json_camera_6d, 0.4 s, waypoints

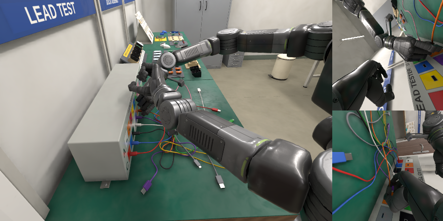R -100 5 701, -61 68 41, 8 56 -83, 0, tips 21 50 98, 18 62 108, 6 46 63, -10 43 55, -22 42 50. L -104 -100 549, -91 -24 35, -41 69 -60, 10, tips 18 -29 106, 17 -65 108, 6 -43 74, -10 -41 66, -22 -39 60. Base. Camera 431, -2 -83 -56
{"right": {"position": [-0.100, 0.005, 0.701], "rotation": [0.789, 0.472, 0.394, 0.077, 0.560, -0.825], "gripper": 0.000, "thumb": [0.021, 0.050, 0.098], "index": [0.018, 0.062, 0.108], "middle": [0.006, 0.046, 0.063], "ring": [-0.010, 0.043, 0.055], "little": [-0.022, 0.042, 0.050]}, "left": {"position": [-0.104, -0.100, 0.549], "rotation": [0.096, 0.686, 0.721, -0.407, 0.688, -0.601], "gripper": 0.010, "thumb": [0.018, -0.029, 0.106], "index": [0.017, -0.065, 0.108], "middle": [0.006, -0.043, 0.074], "ring": [-0.010, -0.041, 0.066], "little": [-0.022, -0.039, 0.060]}, "base": [0.000, 0.000, 0.000]}

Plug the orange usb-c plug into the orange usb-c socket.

{"right": {"position": [-0.087, 0.003, 0.710], "rotation": [0.839, 0.414, 0.354, 0.069, 0.564, -0.823], "gripper": 0.000, "thumb": [0.021, 0.061, 0.091], "index": [0.025, 0.031, 0.086], "middle": [0.006, 0.046, 0.062], "ring": [-0.010, 0.043, 0.055], "little": [-0.022, 0.042, 0.050]}, "left": {"position": [-0.105, -0.101, 0.550], "rotation": [0.096, 0.687, 0.720, -0.408, 0.688, -0.601], "gripper": 0.009, "thumb": [0.018, -0.029, 0.107], "index": [0.017, -0.064, 0.107], "middle": [0.006, -0.043, 0.074], "ring": [-0.010, -0.041, 0.066], "little": [-0.021, -0.039, 0.060]}, "base": [0.000, 0.000, -0.001]}
